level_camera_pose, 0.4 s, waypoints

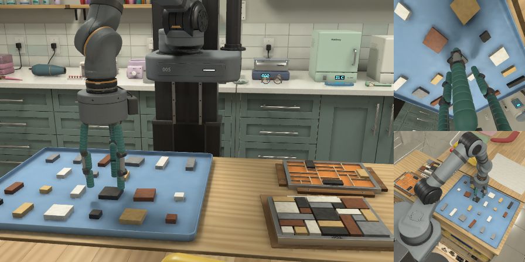R -198 358 793, 0 100 0, -13 0 -99, 64. Base. Camera 406, 0 30 95, 100 0 0
R451590448500600500487500401064 B500500500

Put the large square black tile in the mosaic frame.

R451595448500600500487500401064
